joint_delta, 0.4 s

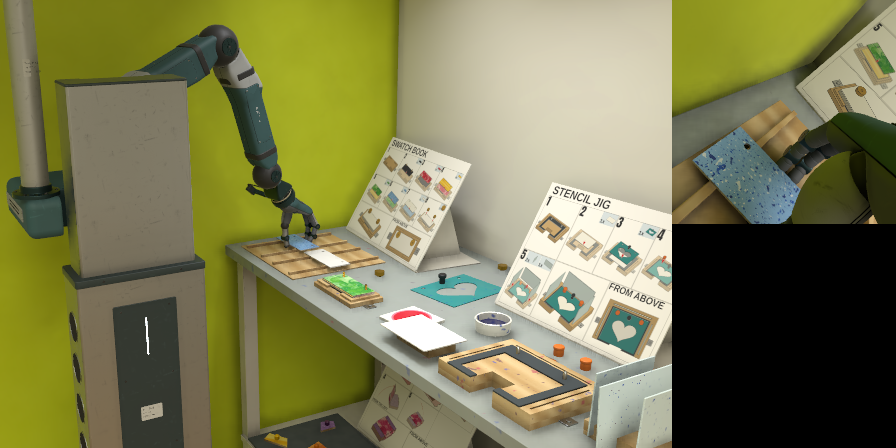R joints 76 57 106 -20 5, 214 -542 16, 5 0 -100, 17 -98 1, 56, tips 15 11 124, 21 82 125, 4 80 125. Torso joints 696. Base. Camera -1738 462 683, 83 -48 -27, -50 -87 0

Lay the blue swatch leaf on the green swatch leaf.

R500448546506500485t500506500i500498500m500499500 B500500500
